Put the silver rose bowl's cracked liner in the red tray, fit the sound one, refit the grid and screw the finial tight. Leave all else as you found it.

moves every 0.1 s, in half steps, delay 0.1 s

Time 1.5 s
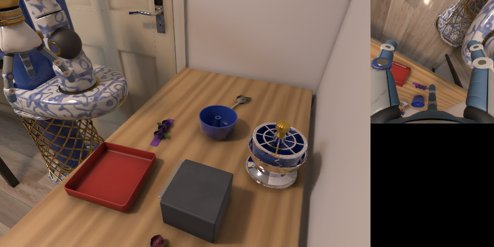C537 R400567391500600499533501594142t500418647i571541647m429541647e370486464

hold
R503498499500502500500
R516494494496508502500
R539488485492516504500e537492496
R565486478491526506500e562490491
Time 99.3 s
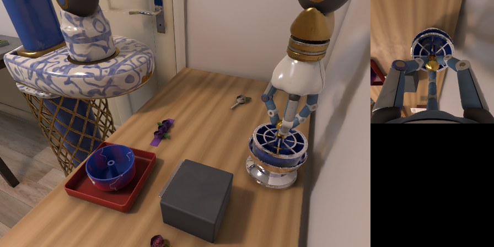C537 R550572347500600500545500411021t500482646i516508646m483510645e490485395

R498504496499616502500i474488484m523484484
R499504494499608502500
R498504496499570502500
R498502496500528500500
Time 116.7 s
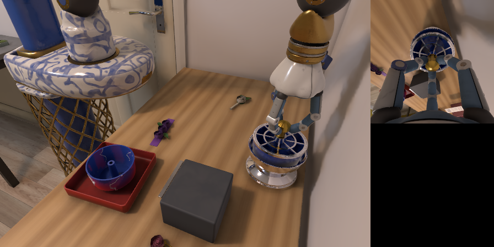C537 R550573347500600500486500401021t500481646i517509645m484509645e492486398

R499498497500526500500
hold
hold
R499496497t500515493i481491490m517489490
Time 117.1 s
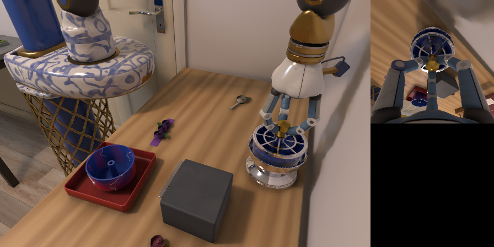C537 R550574347500600500474500403021t500481646i517509645m484509645e492486398

R499494497500492500500t500505498i493497497m506496497
R499494497500454500500t500499500i501500500m500501500
R499496497500414500500t500499500i501500500m499501500
R498496499500394500500t500499500i502501500
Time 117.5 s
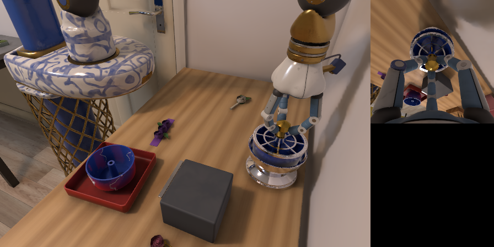C537 R550573346500600500504500400025t500478647i518510646m482509646e491486397

R498498499500390500500t500499499i502501499m499502499
R498500499501390498500t500498499i503502500m497502500
R500500500501390498500t500498499i503501500
R500500500500390500500m498501500
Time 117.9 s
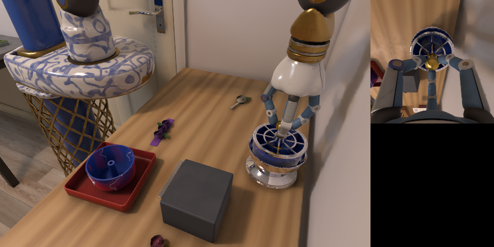C537 R550573346500600500574500433030t500476646i521511646m480511646e488485393

R499500502500392500500t500499500m499501500
R499500502502392501500t500499500i501501500m498501500
R500500500502392501500t500498501i501501501m498502501
R502500501501390498500i501502501
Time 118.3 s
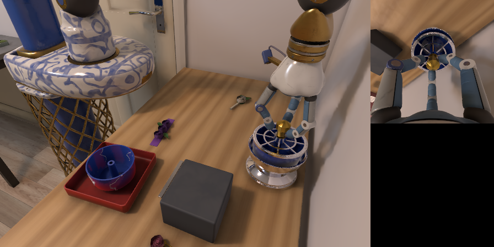C537 R550573346499600500600501506034t500475646i522512646m478512646e486485389

R500500500501392498500
R498498499501390498500
R500500500500390500500
R502500501500392500500
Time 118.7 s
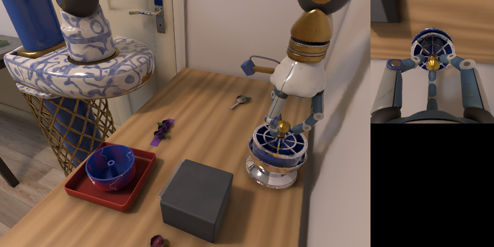C537 R550573346500600500558500581036t500474647i523513647m478513646e483485386

R501500503500392500500
R499500502501392498500
R498500499501392498500
R500500500501390498500
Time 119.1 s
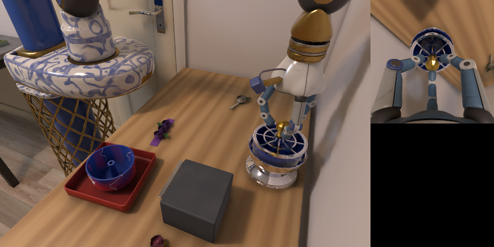C537 R550573346500600500493500600036t500474647i523513647m478513646e481487382

R500498500500398500500
R500498500500434500500
hold
hold
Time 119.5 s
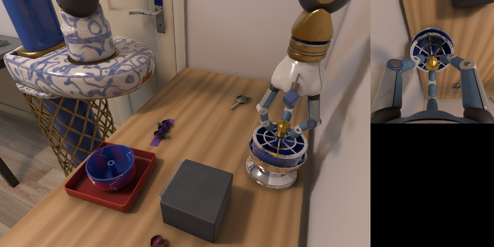C537 R550573346500600500447500585036t500474647i523513647m478513646e480488380

hold
Rt500506500i495497500m505497500
R500502500t500511500i490494500m509494500
Rt500503499i496497499m504498499
R500502500500506500500t500509496i487493494m512493494
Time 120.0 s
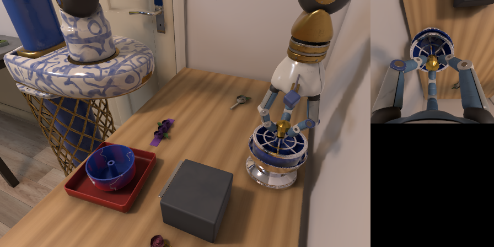C537 R550573346500600500447500585025t500480647i518510647m482510647e480488380

R500502500500544500500t500515492i481489488m520489488
R500502500500584500500t500519490i477487485m524486485
R500500500499604502500t500518491i476487485m524486485
R498500499499610502500t500518490i475487484
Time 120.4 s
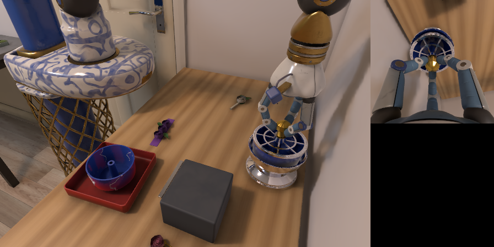C537 R550573346500600500494500600022t500482645i517509646m484510645e481487382

R498498499499610502500t500518491m523485485
R498498499500610500500
R498500499500608500500
R500500500499608502500
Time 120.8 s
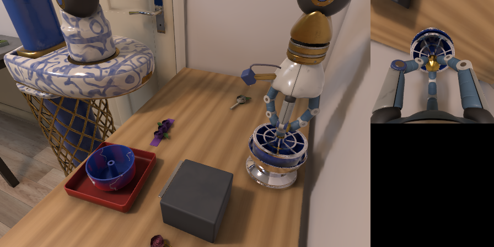C537 R550573346500600500567499575021t500482645i517509646m484510645e483486386

R500498500499610502500
R498498499499610502500
R498500499499610502500
R499500497499610502500
